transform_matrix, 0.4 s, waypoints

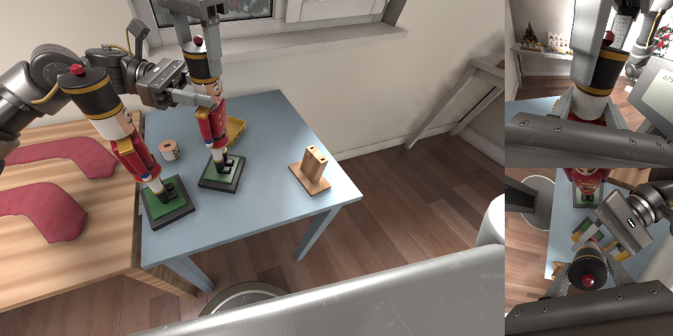R 495 -1 324, 0 0 -100, 81 58 0, 62. L 492 -8 267, -39 -91 -11, -92 40 0, 51. Base. Camera 124 -15 475, 61 -13 -78, -20 -98 0
right matrix: -0.581 0.814 0.004 0.495 0.814 0.581 -0.001 -0.001 -0.003 0.003 -1.000 0.324; gripper: 0.062
left matrix: -0.042 -0.918 -0.394 0.492 -0.098 0.396 -0.913 -0.008 0.994 0.000 -0.107 0.267; gripper: 0.051
base: 0.000 0.000 0.000

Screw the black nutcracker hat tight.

right matrix: 0.099 0.995 0.003 0.495 0.995 -0.099 -0.003 -0.001 -0.003 0.003 -1.000 0.325; gripper: 0.050
left matrix: -0.042 -0.919 -0.393 0.493 -0.096 0.395 -0.914 -0.007 0.994 0.000 -0.105 0.267; gripper: 0.046
